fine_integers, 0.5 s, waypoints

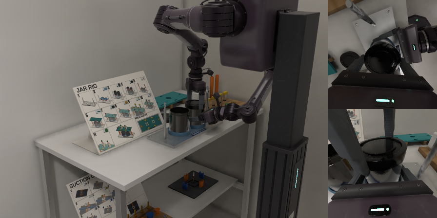R 395 -122 34, 95 8 -31, 8 -100 0, 93. L 395 -122 101, 0 -1 -100, -92 39 -1, 99. Base. Camera -566 1230 653, 61 -72 -33, -76 -65 0
39514,-12241,3441,-25070,-1063,-18133,9334,39468,-12170,10122,17334,-26144,152,9863,0,0,0

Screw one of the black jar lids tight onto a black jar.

39719,-12196,3448,-24711,-1654,-17921,10734,39311,-12067,9937,16401,-26733,99,11000,14,0,2
